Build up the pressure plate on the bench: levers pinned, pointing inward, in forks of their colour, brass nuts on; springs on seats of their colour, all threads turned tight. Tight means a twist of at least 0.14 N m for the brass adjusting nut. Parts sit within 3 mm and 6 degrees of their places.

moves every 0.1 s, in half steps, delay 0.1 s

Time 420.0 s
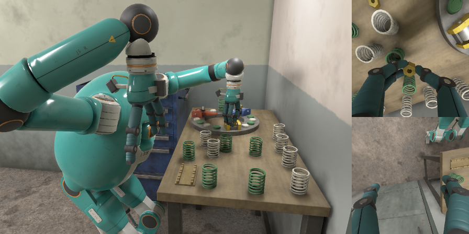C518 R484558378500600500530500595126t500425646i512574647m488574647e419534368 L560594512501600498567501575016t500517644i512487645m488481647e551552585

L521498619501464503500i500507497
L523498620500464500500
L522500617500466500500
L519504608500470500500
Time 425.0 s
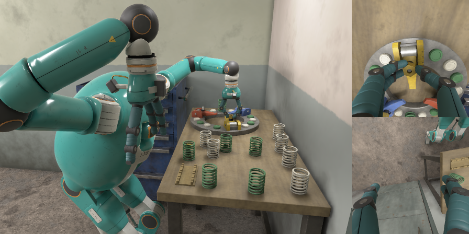C518 R484558379500600500530500595126t500425646i512574647m488574647e419534368 L569602559504600501401503517017t500517645i512486646m488481646e522544618

L497500503502586501500
L499500502500554500500t500488496m500516494
L499500502500526500500
hold
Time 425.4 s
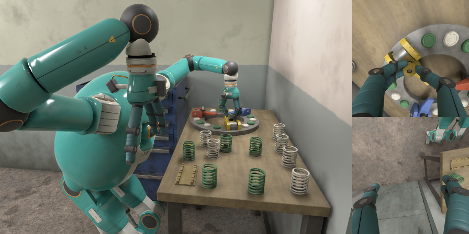C518 R484558378500600500530500595126t500425646i512574647m488574647e419534368 L568602560504600500425503566017t500518645i512486646m488482646e520543619

L500500500
Lt500490496m500514495
Lt500493497i500502499m500510496
Lt500497499i500501500m500504499
Lt500501500i500499500m500499500
Lt500502500i500498500m500498500
Lt500503500i500496500m500497500
Lt500504500i500495500m500496500
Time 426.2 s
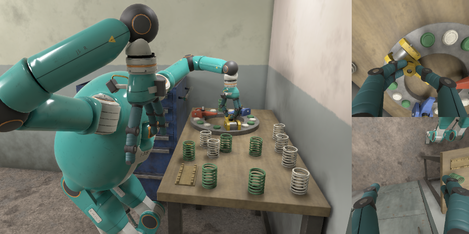C518 R484558378500600500530500595126t500425646i512574647m488574647e419534368 L568602560504600500426503567020t500520645i512485646m488479647e520543619

Lt500505500i500492500m500496500
Lm500498500
hold
hold
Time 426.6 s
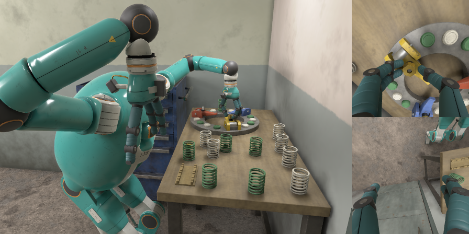C518 R484558378500600500530500595126t500425646i512574647m488574647e419534368 L568602560504600500426503567031t500524645i512477646m488476647e520543619

L500500500500496500500
L504502501499468504500
L507502503498434506500
L506500500498406506500
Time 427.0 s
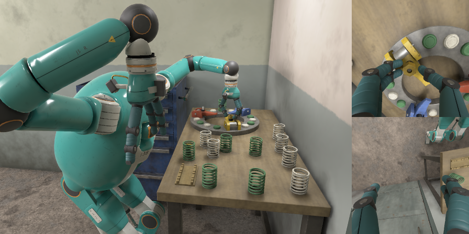C518 R484558378500600500530500595126t500425646i512574647m488574647e419534368 L569602560502600500416502554032t500525645i512476646m488476647e520544618

L503500499499390502500
L501500498500384500500
L500500500500380500500
L500500500498380499500
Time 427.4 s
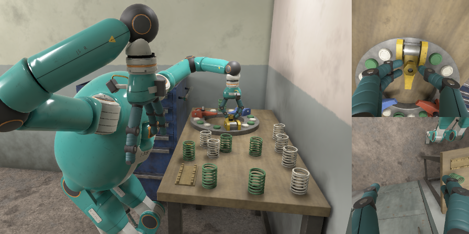C518 R484558378500600500530500595126t500425646i512574647m488574647e419534368 L569602560501600500403501476032t500525645i512476646m488476647e522545618

L500500500498380499500
L500500500500380500500e501494496
L501500498500380500500
L501498498499380497500
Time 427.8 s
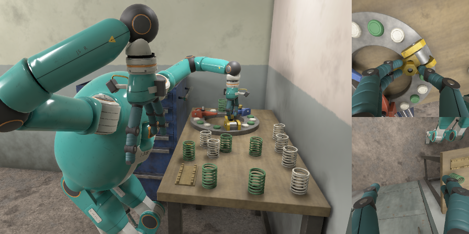C518 R484558378500600500530500595126t500425646i512574647m488574647e419534368 L569602560500600500458500409032t500525645i512476646m488476647e522545618

L500500500498380499500
L502500501500380500500
L502502501500380500500
L500500500498380499500
